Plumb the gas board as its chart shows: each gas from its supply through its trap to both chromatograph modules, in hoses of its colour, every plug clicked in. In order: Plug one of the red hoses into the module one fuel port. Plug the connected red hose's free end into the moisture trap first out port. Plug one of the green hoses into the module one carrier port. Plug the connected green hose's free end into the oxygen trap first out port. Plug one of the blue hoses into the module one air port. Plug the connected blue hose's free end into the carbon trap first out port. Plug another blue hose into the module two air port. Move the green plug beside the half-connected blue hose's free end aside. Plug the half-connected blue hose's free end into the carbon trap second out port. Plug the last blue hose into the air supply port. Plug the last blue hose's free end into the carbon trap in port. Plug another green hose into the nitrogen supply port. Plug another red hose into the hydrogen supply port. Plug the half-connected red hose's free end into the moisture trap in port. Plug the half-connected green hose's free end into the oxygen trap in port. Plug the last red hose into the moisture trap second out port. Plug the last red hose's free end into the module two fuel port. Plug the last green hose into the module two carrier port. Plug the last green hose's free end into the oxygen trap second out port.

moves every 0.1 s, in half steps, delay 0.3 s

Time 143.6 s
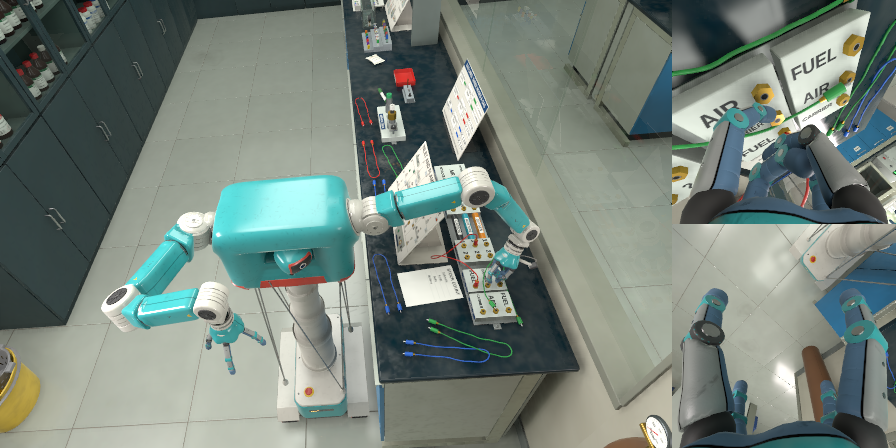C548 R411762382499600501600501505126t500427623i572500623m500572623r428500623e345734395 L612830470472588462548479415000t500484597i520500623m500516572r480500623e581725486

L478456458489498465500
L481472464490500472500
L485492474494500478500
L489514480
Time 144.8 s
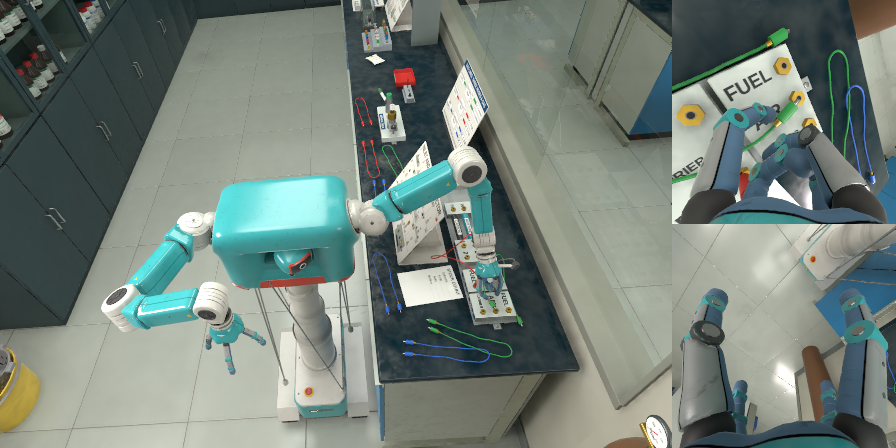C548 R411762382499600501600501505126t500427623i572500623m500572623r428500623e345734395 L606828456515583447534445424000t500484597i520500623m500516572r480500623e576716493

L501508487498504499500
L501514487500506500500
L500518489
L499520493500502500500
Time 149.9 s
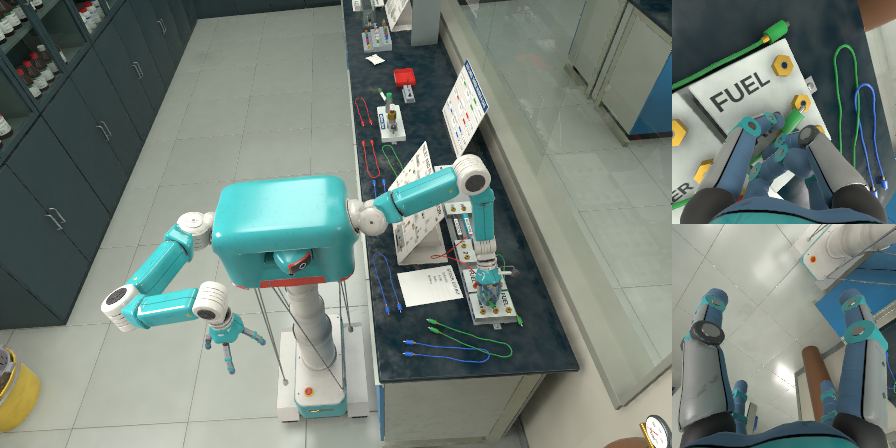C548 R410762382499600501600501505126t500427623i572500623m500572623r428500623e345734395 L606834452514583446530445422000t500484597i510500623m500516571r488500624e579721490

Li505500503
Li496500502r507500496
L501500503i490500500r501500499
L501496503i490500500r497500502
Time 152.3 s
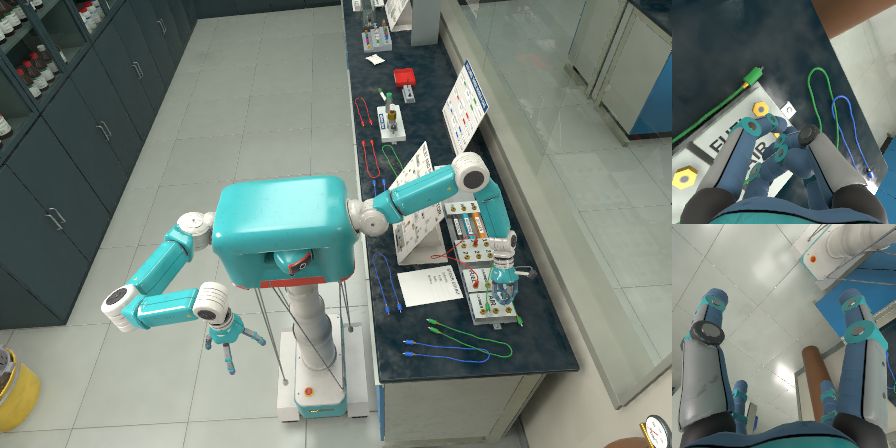C548 R411762382499600501600501505126t500427623i572500623m500572623r428500623e345734395 L620826444505583444515444418000t500484597i509500622m500516572r493500621e579720487

L552498479512512497500
L542486472512510498500
L535482467512508498500
L529494467510508498500
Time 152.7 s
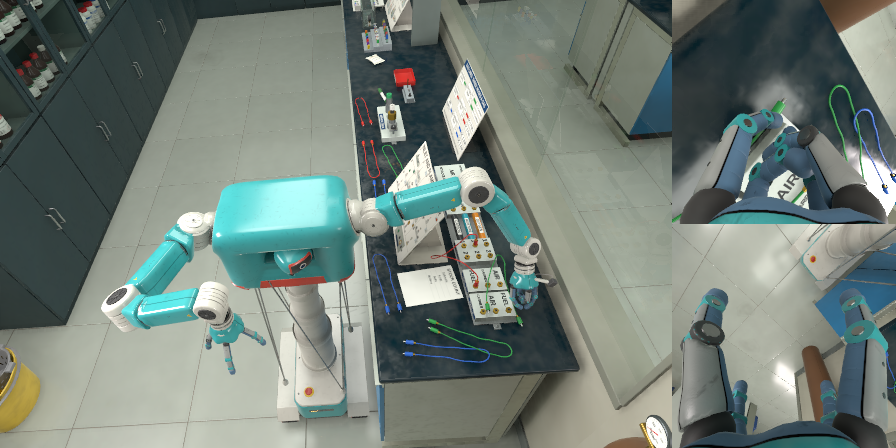C548 R411762382499600501600501505126t500427623i572500623m500572623r428500623e345734395 L632828442502587450507450414000t500484597i511500623m500516572r493500621e583729483

L523512471510506498500
L516530478505504498500
L507540488
L504540495500500500500
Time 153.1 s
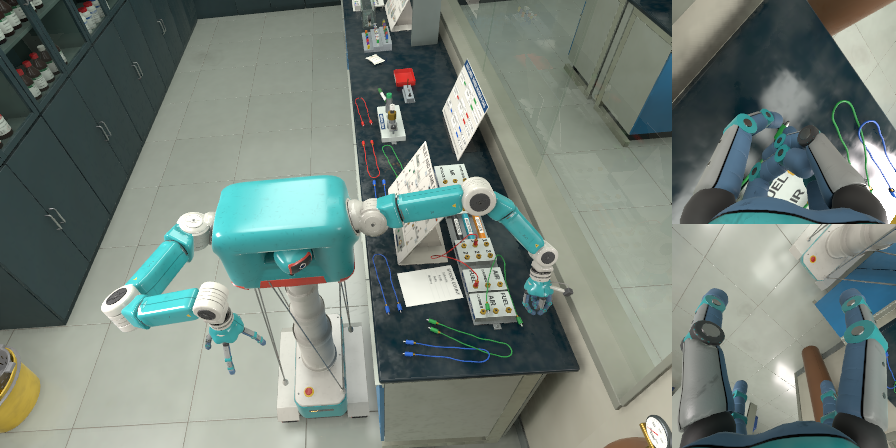C548 R411762382499600501600501505126t500427623i572500623m500572623r428500623e345734395 L639829434501591458501458409000t500483597i511500623m500516571r493500621e584736479

L503532499
L500518500
hold
L499498502
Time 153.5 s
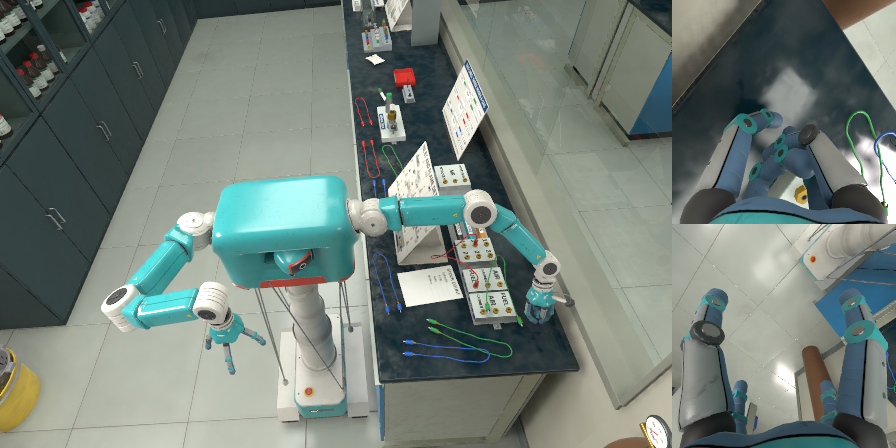C548 R411762382499600501600501505126t500427623i572500623m500572623r428500623e345734395 L640836433500591458501458409000t500484597i511500623m500516571r493500621e585745476

hold
Li509500500r493500502
Lr487500502
Lr488500502
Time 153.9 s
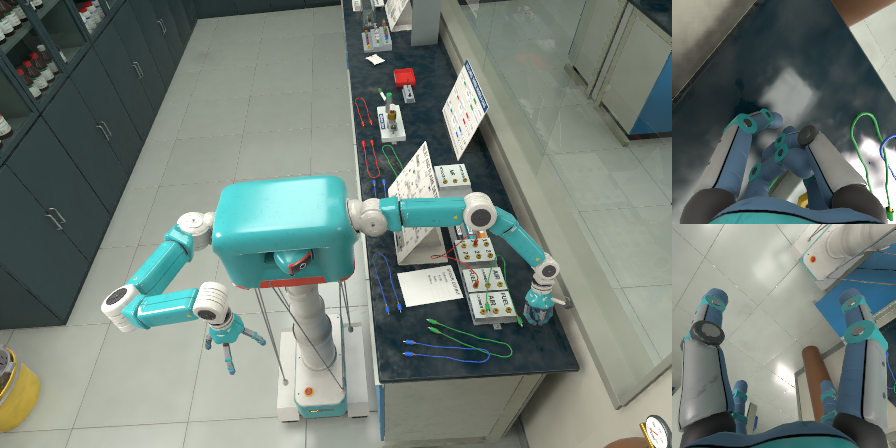C548 R411762382499600501600501505126t500427623i572500623m500572623r428500623e345734395 L639837433500591458500458409000t500484597i511500623m500516571r493500621e585745476

hold
hold
hold
hold
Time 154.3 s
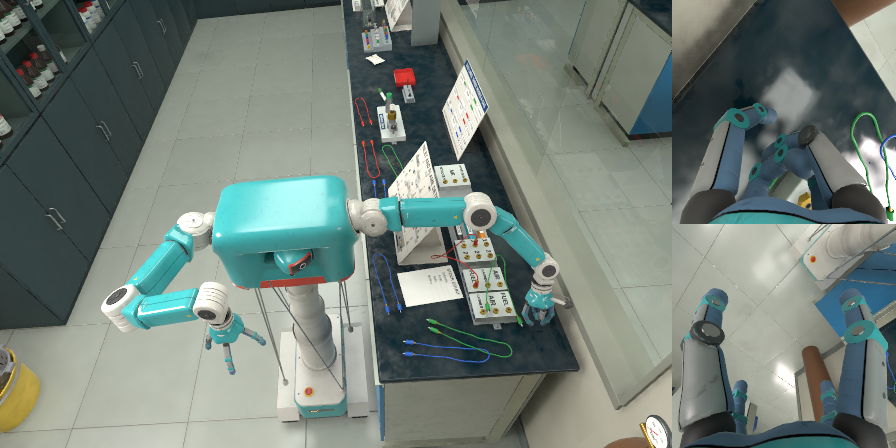C548 R411762382499600501600501505126t500427623i572500623m500572623r428500623e345734395 L639837433500591458500458409000t500483597i520500623m500516571r481500623e585745476

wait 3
L499476502
L498456504497502501500
L484452513493506501500
L467458523490508502500
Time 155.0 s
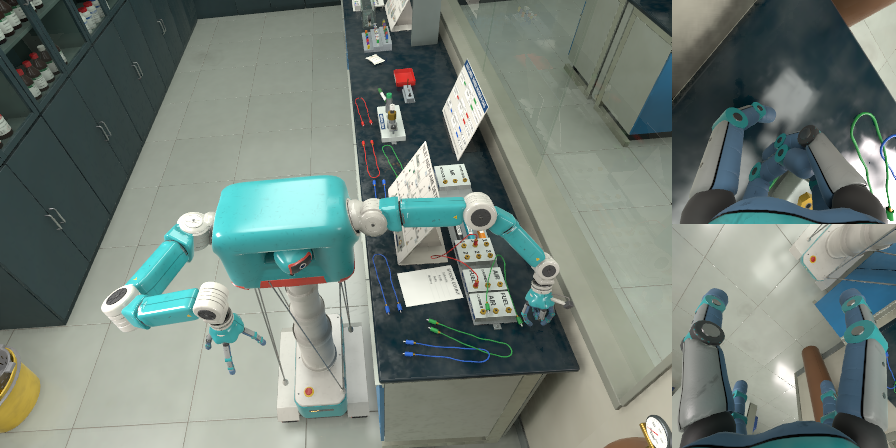C548 R411762382499600501600501505126t500427623i572500623m500572623r428500623e345734395 L640834433500591458500458409000t500484597i520500623m500516571r480500623e585744476

L449458533488508503500
L432458537486510503500
L423460528486510503500
L420464520484510502500
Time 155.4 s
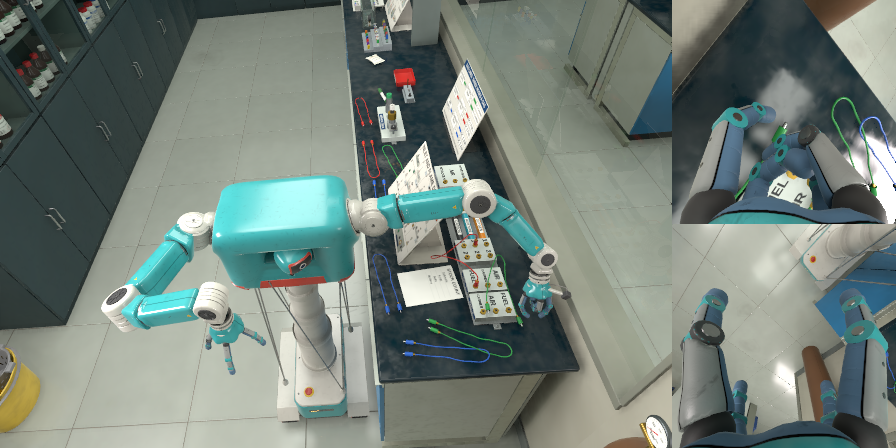C548 R411762382499600501600501505126t500427623i572500623m500572623r428500623e345734395 L633826437497588452496452412000t500483597i520500623m500516571r480500623e583732482

L424468531484510502500e476450531
L432472547484510502500
L447484560487508501500
L458502563489506500500
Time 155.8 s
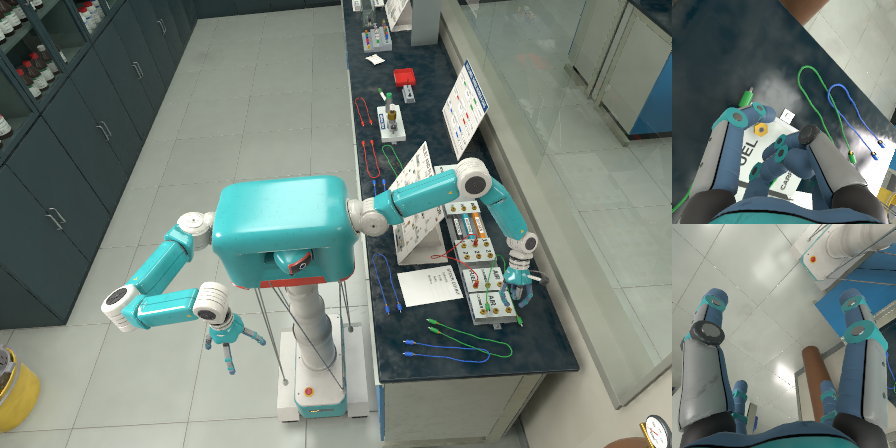C548 R411762382499600501600501505126t500427623i572500623m500572623r428500623e345734395 L614818444491581442490441420000t500484597i520500623m500516571r480500623e578718488

L472528540
L482550516497504501500
L491550501
L495540496
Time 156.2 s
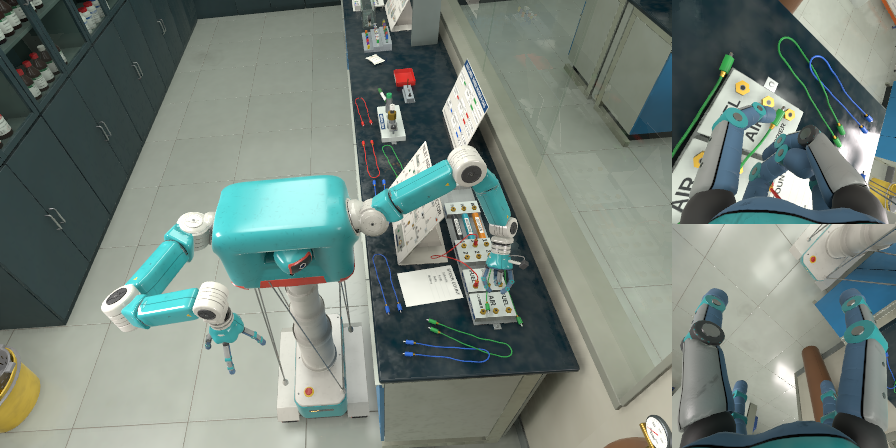C548 R411762382499600501600501505126t500427623i572500623m500572623r428500623e345734395 L606819455490577437487436424000t500483597i520500623m500516571r480500623e576715492

L497520497
hold
L500498500
hold
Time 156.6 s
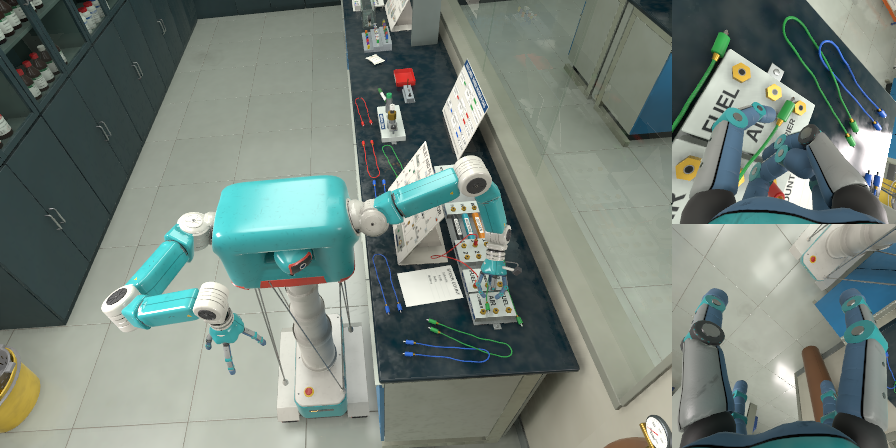C548 R411762382499600501600501505126t500427623i572500623m500572623r428500623e345734395 L604828454488576437487435425000t500483597i520500623m500517571r480500623e580722489

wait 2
L496502498501494498500
L492510494501490498500
L492516494500490500500
L494522498500492500500
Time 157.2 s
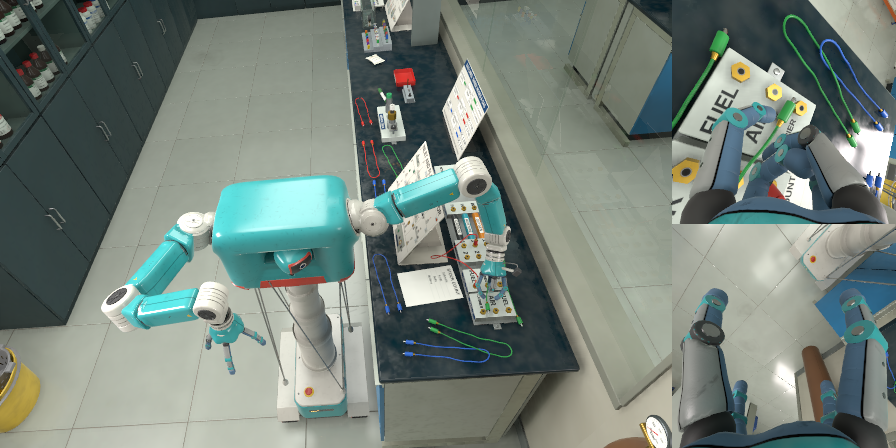C548 R411762382499600501600501505126t500427623i572500623m500572623r428500623e345734395 L604829454490577437488436424000t500483597i520500623m500516571r480500623e580722489

L496522500
L497518501
hold
L500502500
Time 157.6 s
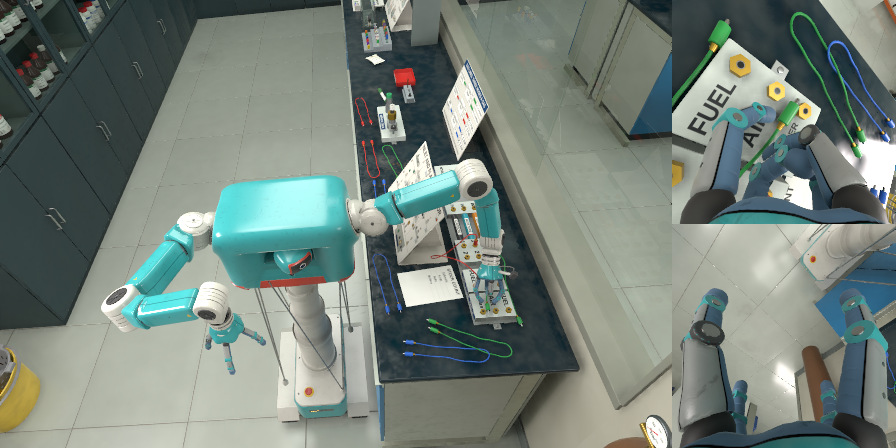C548 R411762382499600501600501505126t500427623i572500623m500572623r428500623e345734395 L603833453493577436492436424000t500483597i520500623m500517571r480500623e581725488

hold
L500498500500500500500
Li500500501
hold
